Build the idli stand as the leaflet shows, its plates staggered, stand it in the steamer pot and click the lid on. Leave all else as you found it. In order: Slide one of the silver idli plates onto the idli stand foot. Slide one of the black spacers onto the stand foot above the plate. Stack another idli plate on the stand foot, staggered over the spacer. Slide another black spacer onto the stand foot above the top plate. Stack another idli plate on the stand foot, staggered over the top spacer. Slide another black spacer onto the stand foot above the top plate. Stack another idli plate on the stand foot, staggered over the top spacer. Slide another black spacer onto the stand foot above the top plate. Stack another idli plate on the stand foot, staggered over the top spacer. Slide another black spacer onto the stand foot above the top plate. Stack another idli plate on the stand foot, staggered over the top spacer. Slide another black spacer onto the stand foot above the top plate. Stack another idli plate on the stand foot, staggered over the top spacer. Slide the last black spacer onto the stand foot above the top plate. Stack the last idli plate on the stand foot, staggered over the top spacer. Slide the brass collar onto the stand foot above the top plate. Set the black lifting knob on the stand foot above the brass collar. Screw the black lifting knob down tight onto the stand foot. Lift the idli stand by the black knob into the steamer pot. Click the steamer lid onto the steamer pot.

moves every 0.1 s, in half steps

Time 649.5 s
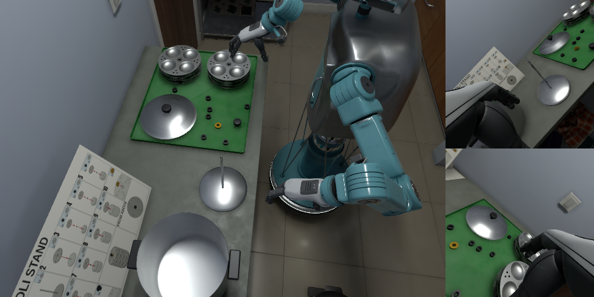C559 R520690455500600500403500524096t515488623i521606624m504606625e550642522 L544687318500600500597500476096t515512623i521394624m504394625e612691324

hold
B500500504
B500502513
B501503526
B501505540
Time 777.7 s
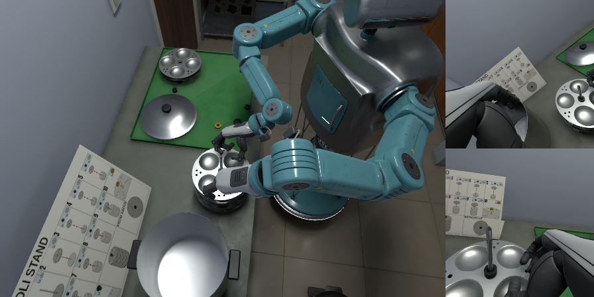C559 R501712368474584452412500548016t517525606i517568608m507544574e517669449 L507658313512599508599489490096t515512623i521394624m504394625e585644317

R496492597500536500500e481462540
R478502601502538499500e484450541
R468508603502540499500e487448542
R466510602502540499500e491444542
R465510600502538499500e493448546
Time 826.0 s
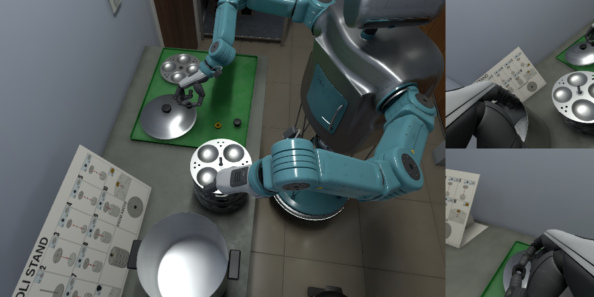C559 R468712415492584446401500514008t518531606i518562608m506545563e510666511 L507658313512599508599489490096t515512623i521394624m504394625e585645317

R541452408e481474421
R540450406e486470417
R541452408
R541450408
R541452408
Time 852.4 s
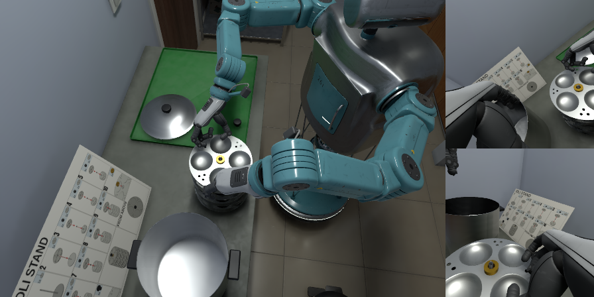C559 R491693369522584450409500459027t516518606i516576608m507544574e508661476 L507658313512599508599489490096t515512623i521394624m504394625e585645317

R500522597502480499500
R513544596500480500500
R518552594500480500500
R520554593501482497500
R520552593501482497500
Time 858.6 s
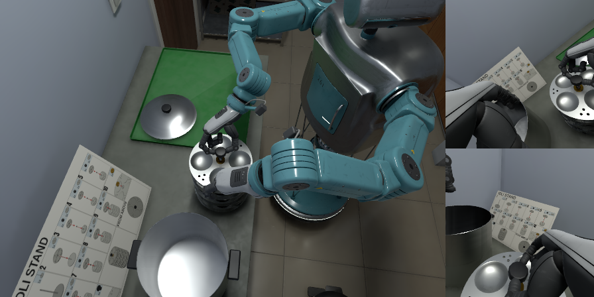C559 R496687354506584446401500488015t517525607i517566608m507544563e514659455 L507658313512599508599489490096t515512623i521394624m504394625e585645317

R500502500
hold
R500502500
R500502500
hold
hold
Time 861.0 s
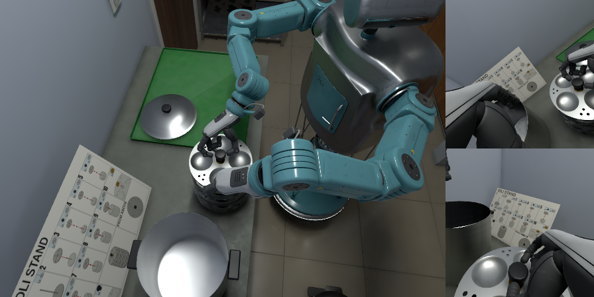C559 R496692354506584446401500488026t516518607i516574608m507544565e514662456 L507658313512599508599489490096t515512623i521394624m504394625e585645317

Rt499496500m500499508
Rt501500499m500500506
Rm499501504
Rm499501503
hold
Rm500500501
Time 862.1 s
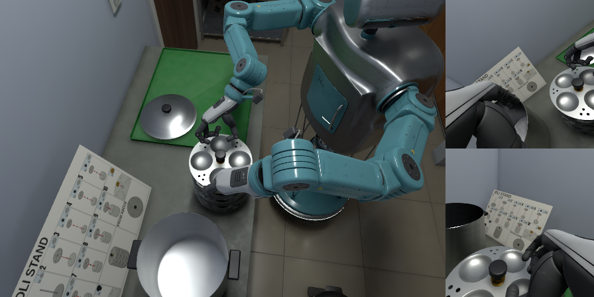C559 R494687366508584446401500486029t517517607i516577608m506544574e510660468 L507658313512599508599489490096t515512623i521394624m504394625e585645317

R506476595500486500500
R518480598500484500500
R527484599502484499500
R529488600502484499500
R531488598502484499500
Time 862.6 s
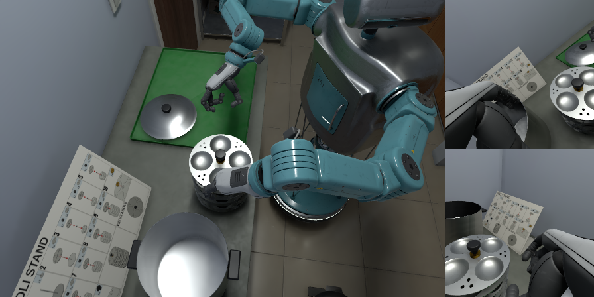C559 R499682392514584447404499473029t517517607i516577608m506544574e507660495 L507658313512599508599489490096t515512623i521394624m504394625e585645317

R531490598502482499500
R531488598502482499500
R531490599499484498500
R533490599499484498500
R532498595501482497500
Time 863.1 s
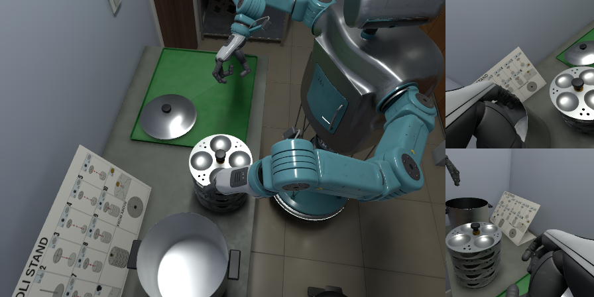C559 R508679418522584450409499459029t517517607i516577608m506544574e516663523 L507658313512599508599489490096t515512623i521394624m504394625e585645317

R528512592502482499500
R525526578502484499500
R520534561501488497500
R512528540499492498500
R505514517
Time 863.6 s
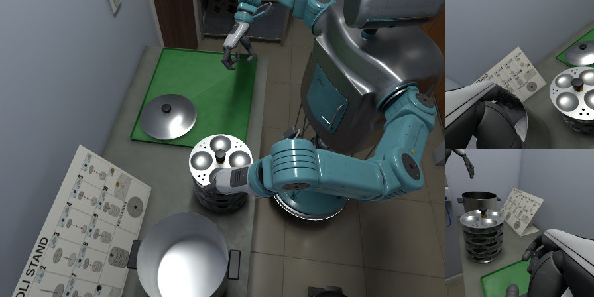C559 R514685437528584453414500448029t517517607i516577608m506544574e530667542 L507658313512599508599489490096t515512623i521394624m504394625e585645317

hold
R499500498502500499500
hold
hold
B500501496
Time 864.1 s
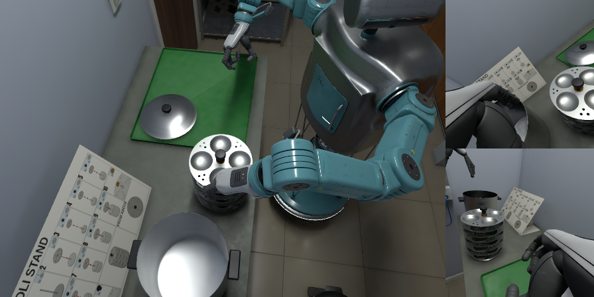C559 R514685437529584453415500448029t517517607i516577608m506544574e530667542 L507658313512599508599489490096t515512623i521394624m504394625e585645317

B501505486
B503511472
B505517458
B507521447
B508524438
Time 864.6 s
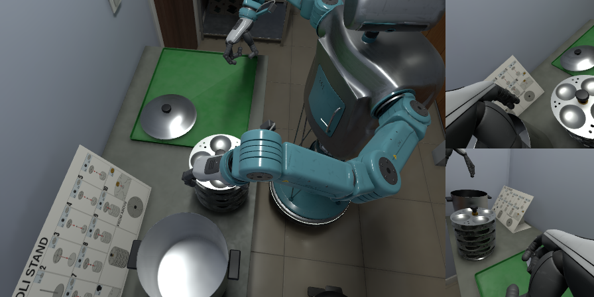C559 R515685443522584450409500459029t517517607i516577608m506544574e544667546 L493658321513599506597489478096t515512623i521394624m504394625e570645315

B509527432
B509528429
B509527429
B509526433
B508523440
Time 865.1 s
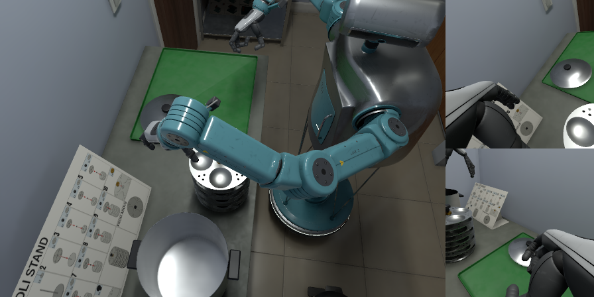C559 R520685455509584446401500484029t517517607i516577608m506544574e575667546 L467658343514599503587489453096t515512623i521394624m504394625e539645317

B506519449
B505515461
B503510475
B501504489
hold
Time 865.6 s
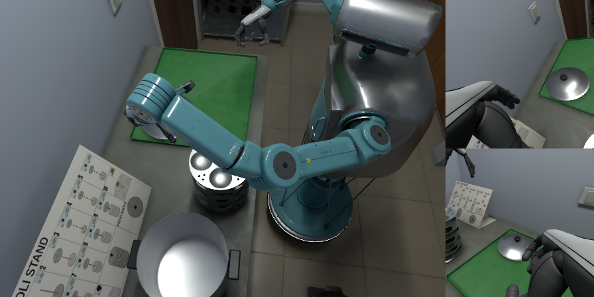C559 R523685461502584445400500497029t517517607i516577608m506544574e590667544 L456658356514599501581489442096t515512623i521394624m504394625e525645321

hold
hold
hold
hold
hold
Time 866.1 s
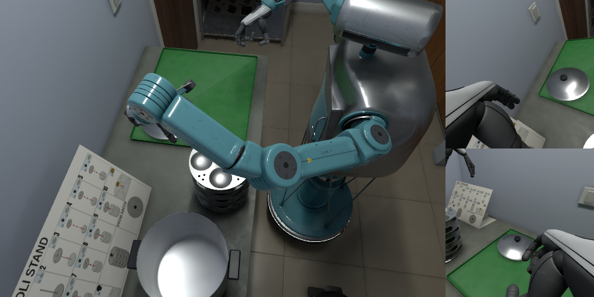C559 R523685461502584445400500497029t517517607i516577608m506544574e590667544 L456658356514599501581489442096t515512623i521394624m504394625e525645321

L506502500500488500500t500498501i500502501m500502500
L514506498501476502500t500493501i500507501m500508500
L521508498499468503500t500489501i500511501m500512500
L525508498499464503500t500488500i500513500m500512500
L524508501499462503500t500488500i500511500m500512500
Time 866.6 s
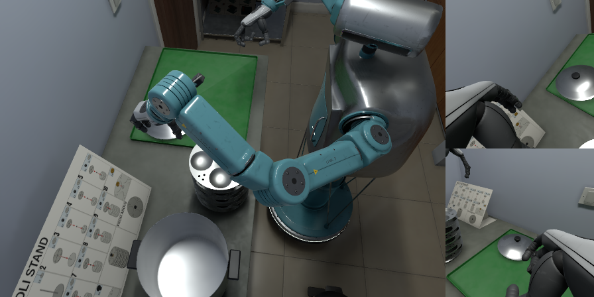C559 R523685461502584445400500497029t517517607i516577608m506544574e590667544 L461660356511599504593491464077t515499624i521408625m504407625e528647313

L523510499501460502500t500488500i500511500m500512500
L525510498501460502500t500486500i500512500m500512500
L525508498498462501500t500498500i500502500m500504500
L524508501498462501500t500492500i500504500m500502500
L524508501498462501500t500499500m500502500e510492492
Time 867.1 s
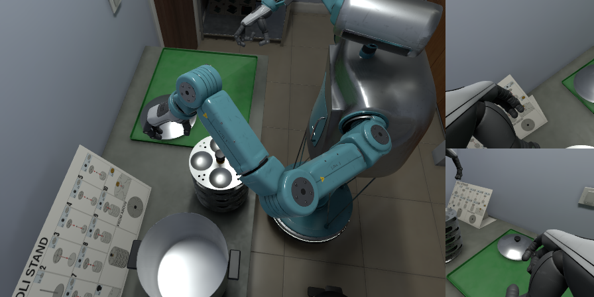C559 R523685461502584445400500497029t517517607i516577608m506544574e590667544 L467662356508599506600492499053t515486624i521419626m504418625e532648307

L525510498499462503500t500496500i500505500m500505500e510490492
L525508498499460503500t500497500i500504500m500505500
L525508498498460501500t500490499i500507499m500503499
L524510501498462501500t500499500i500501500m500502500
L524510501498462501500t500501500
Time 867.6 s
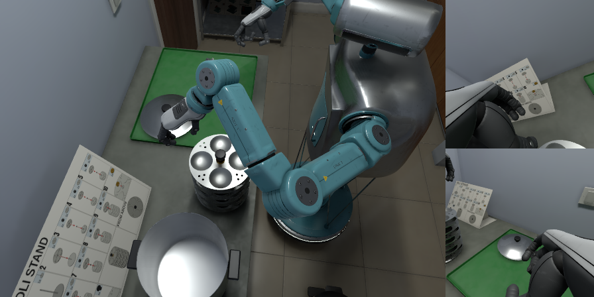C559 R523685461502584445400500497029t517517607i516577608m506544574e590667544 L474665356503600507594494535041t515480624i521425625m504424625e534646307

L524508501498462501500e501484508
L524508501498462501500e506470510
L524508501497460499500e510460513
L524508501497460499500e510458515
L524508501498462501500e512460514
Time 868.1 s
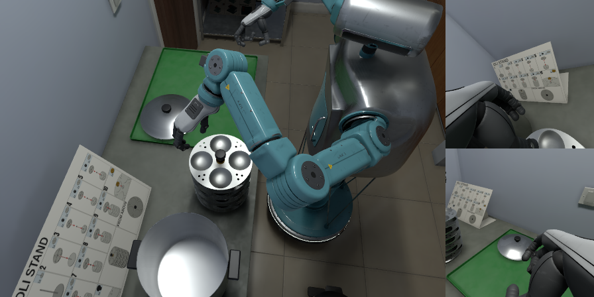C559 R523685461502584445400500497029t517517607i516577608m506544574e590667544 L480667356501600506575496566044t515483624i521424626m504424625e535638309

L523510499498462501500e512460519
L523510499497462499500e510460524
L524508501497462499500e510460526
L524508501497462499500e511460528
L526510500497460499500e513458532
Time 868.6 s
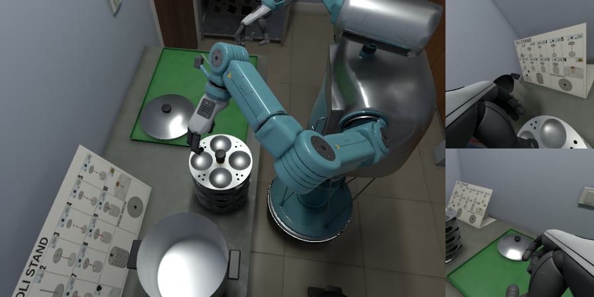C559 R523685461502584445400500497029t517517607i516577608m506544574e590667544 L486669356499600503547497588044t515483624i521424626m504424625e538628315

L524510501497460499500e513462532
L523508499497462499500e505474528
L523508499497462499500e499486524
L523508499497462499500e500486526
L522508500497464499500e502482527
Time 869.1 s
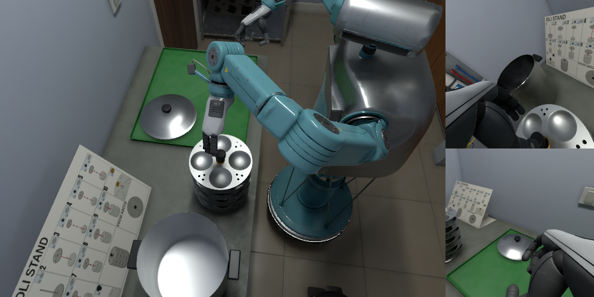C559 R523686461502584446400500497029t517517607i516577608m506544574e590667544 L493672356499600501513499599044t515483624i521424626m504424625e540621323

L520506501497468499500e502486521
L515506500499474498500e499494513
L509504501
hold
L500500500500500500500
hold
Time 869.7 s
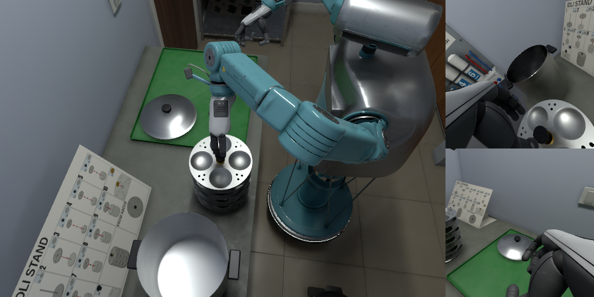C559 R523685461502584445400500497029t517517607i516577608m506544574e590667544 L496673356500600500498500600044t515483624i521424626m504424625e540619326

L499504498
L502522495
L503540492
L503546492
L501546497
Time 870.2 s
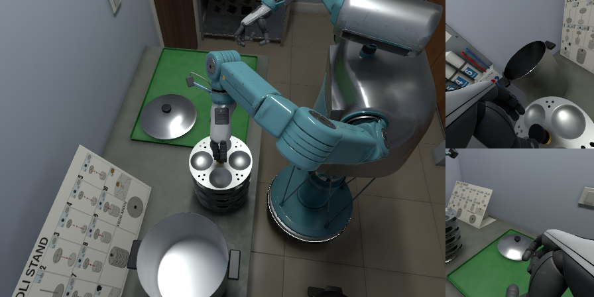C559 R523685461502584445400500497029t517517607i516577608m506544574e590667544 L496680355500600500498500600044t515483624i521424626m504424625e539622324

L500546500
L500542500
L500526500
L500510500
hold
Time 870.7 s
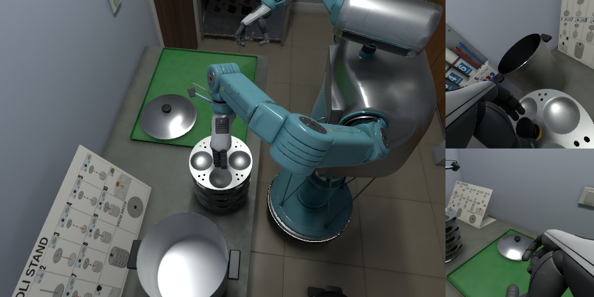C559 R523685461502584445400500497029t517517607i516577608m506544574e590667544 L496688355500600500498500600044t515483624i521424626m504424625e536625323

hold
Lt500495500i500506500m500505500
hold
Li500506500m500505500
Lt500496500i500506500m500505500
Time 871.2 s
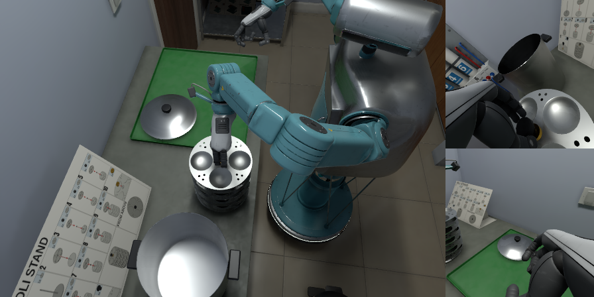C559 R523685461502584445400500497029t517517607i516577608m506544574e590667544 L496688355500600500498500600034t515478624i521430626m504429625e536625323

L500500500500502500500t500496500i500506500m500505500
Lt500496500i500506500m500505500
Lt500501500i500506500m500505500
Li500501500m500505500
Lm500505500
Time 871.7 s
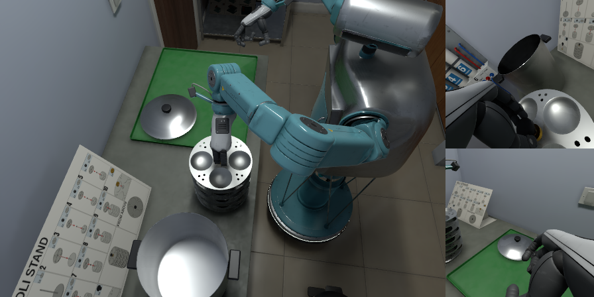C559 R523685461502584446400500497029t517517607i516577608m506544574e590667544 L496688355500600500499500600028t515478625i521435626m504436626e536625323

L501500502500506500500t500494499i500506498m500501499
L501500502500528500500t500489498i500510497m500502498
L498500501500554500500t501484497i499513497m500504498e519498471
L500500500500580500500t501484496i499513496m500506498
L500500500500596500500t501484496
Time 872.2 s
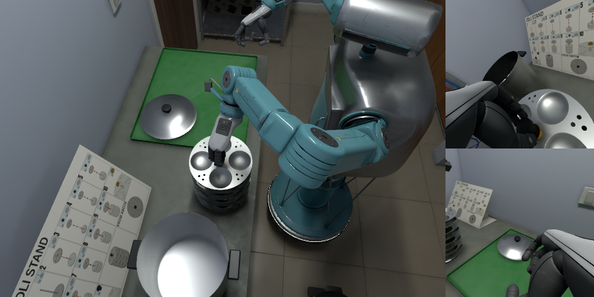C559 R523685461502584445400500497029t517517607i516577608m506544574e590667544 L496688355500600500544500590024t516475624i521436626m504437625e540625317

L500502500501604497500i499513496
L500502500501606497500t500484496e539558404
L500502500500608500500e538584403
L502502499500608500500
L501502497500606500500
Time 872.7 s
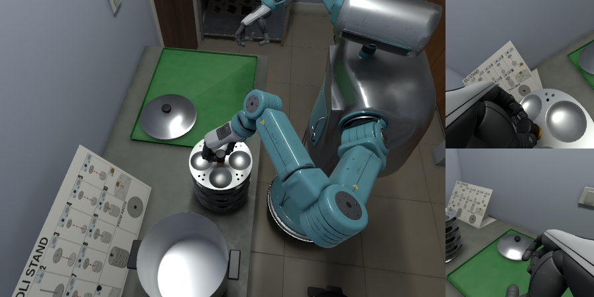C559 R523685461502584445400500497029t517517607i516577608m506544574e590667544 L496688355500600499599500514024t516475624i521436626m504437625e550641294

L501502497502606499500
L501502497502606499500
L501502497501606497500
L500502496499604498500e509522490
L499502496502604499500
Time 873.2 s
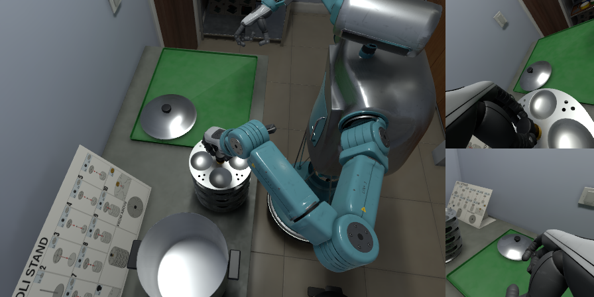C559 R523685461502584445400500497029t517517607i516577608m506544574e590667544 L496688355500600499568499426024t517475624i521435626m504437625e558654284

L499502496502604499500
L499502496501606497500t498485496m501504498
L499502496499606498500e441480541
L499502496499608498500
L499500496499608498500
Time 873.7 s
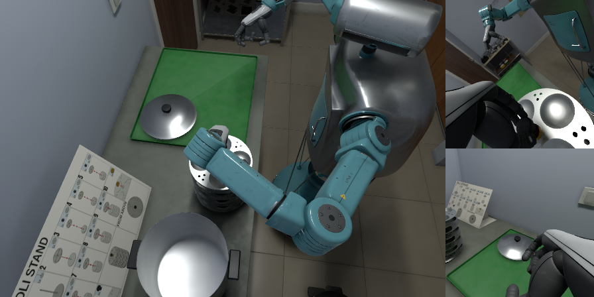C559 R524685461502584445400500497029t517517607i516577608m506544574e590668544 L496688355499600500477499403024t516475624i521435626m504436625e547652292

L497502497499608498500
L497502497499606498500e432488573
L497502499499606498500e442482575
L497500499499594498500
L497500499497576499500e466488555
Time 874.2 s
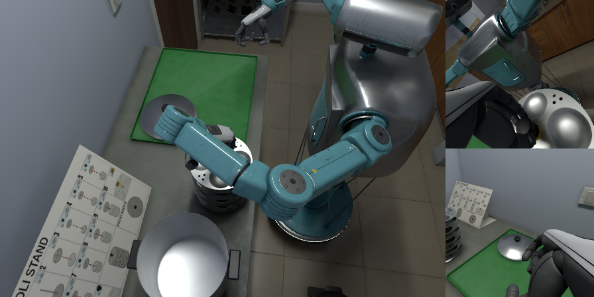C559 R523685461502584446400500497029t517517607i516577608m506544574e590667544 L496688355500600501409500459024t516474624i521435626m504436625e530649309

L496500500497546499500
hold
hold
hold
Lt499489497i500512496
